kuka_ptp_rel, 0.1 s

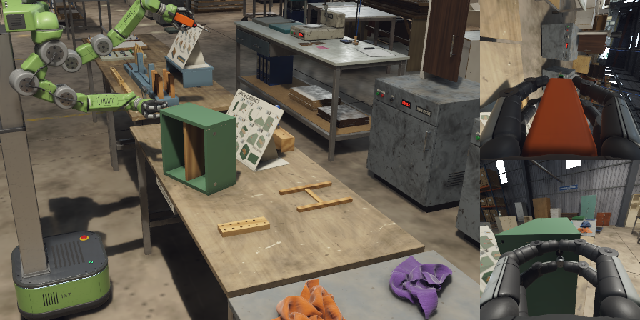R joints -11 -48 96 35 58 94 -21, 497 -371 277, 37 -93 3, -93 -38 0, 0, tips 18 -8 130, 18 5 130, -18 12 131, -18 -12 131. L joints 0 40 60 37 155 88 -25, 808 198 558, 89 0 -46, 46 3 89, 34, tips 19 26 146, 18 -24 146, -18 -25 146, -18 26 146. Torso joints 751. Base. Camera -62 -2569 988, 36 85 -39, 92 -39 0

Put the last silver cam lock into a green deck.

L: GRIP(19.4)
